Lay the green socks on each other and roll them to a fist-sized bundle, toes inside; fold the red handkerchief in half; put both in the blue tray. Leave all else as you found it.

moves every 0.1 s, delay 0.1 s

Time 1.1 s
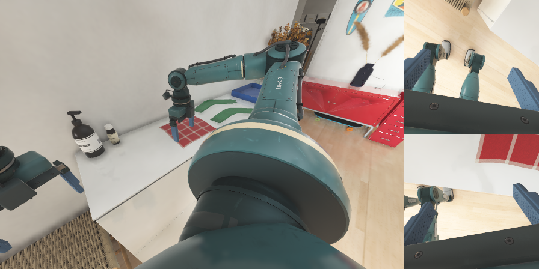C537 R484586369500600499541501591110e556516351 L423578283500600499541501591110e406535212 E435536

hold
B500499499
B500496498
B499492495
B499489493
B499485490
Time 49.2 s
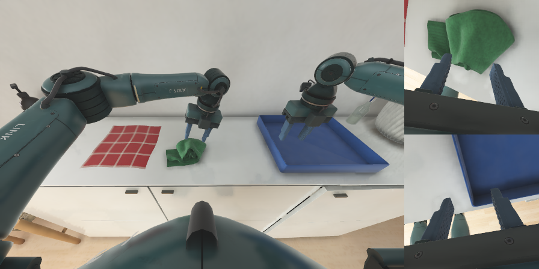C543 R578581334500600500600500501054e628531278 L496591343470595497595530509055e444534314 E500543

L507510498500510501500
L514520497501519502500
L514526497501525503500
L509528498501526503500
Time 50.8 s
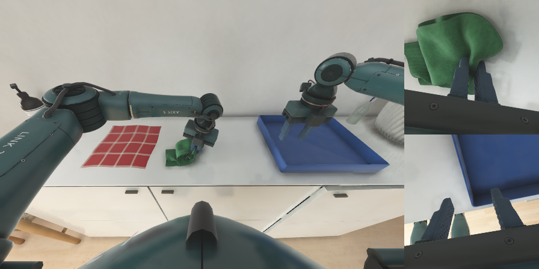C543 R578582334500600500600500501054e628531278 L495605340478597507595523480008e439540314 E500543

L482475490496486477500
L480483491497486477500
L477492493499485478500
L475498496500484478500
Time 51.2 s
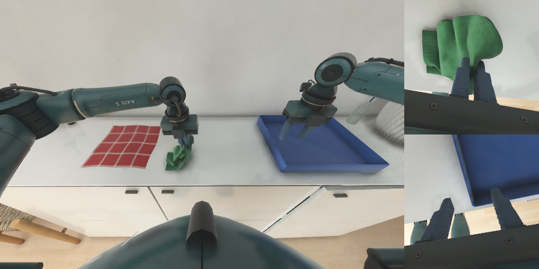C543 R578582334500600500600500501054e628531278 L485595336515599502599485504008e409542304 E500543

L471504500502483478500
L469508502503484478500
L471511501504485478500
L475513499504487479500
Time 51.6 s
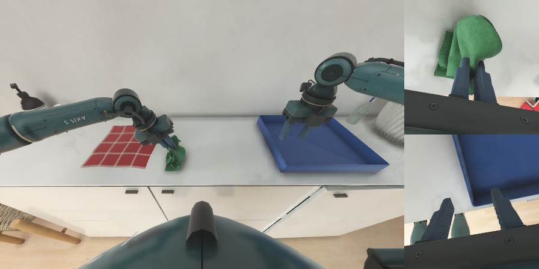C543 R578581334500600500600500501054e628531278 L473598336544589514585454524008e387549285 E500543

L481517498504492482500
L487520498504497486510
L494513498503499492504
L498503499501500497516
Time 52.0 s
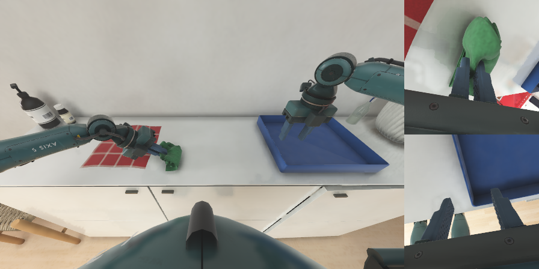C543 R578581334500600500600500501054e628531278 L467605335560577523572436527008e380554271 E500543

L500497500
L499494500500500500518
L491487497
L485479494499500502516
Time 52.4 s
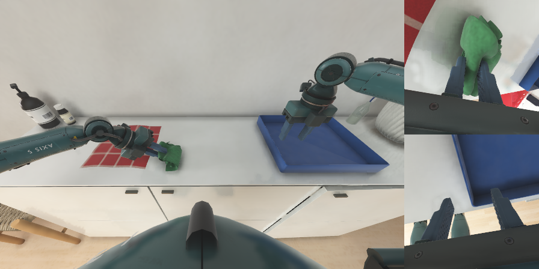C543 R578582334500600500600500501054e628531278 L465602334560576523572435527026e378552269 E500543

L487473495497502509500
L495471496495504517509
L502472496494506522500e517482534
L506475496494506524510e524478541
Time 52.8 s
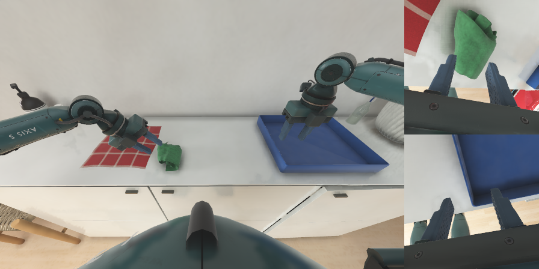C543 R578581334500600500600500501054e628531278 L462590332544588515585453526043e381546276 E500543

L510478495494506526500
L514480494494506526508
L518485494494505523500
L519490495495504519500
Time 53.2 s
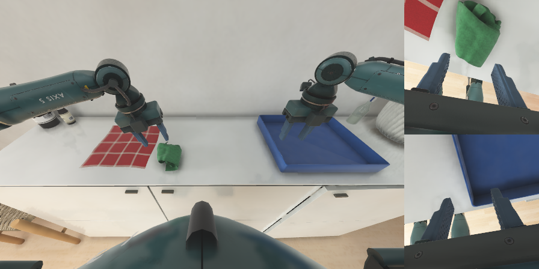C543 R578581334500600500600500501054e628531278 L468581330510599503597489521060e396536294 E500543

L512495498497503512500
hold
hold
hold
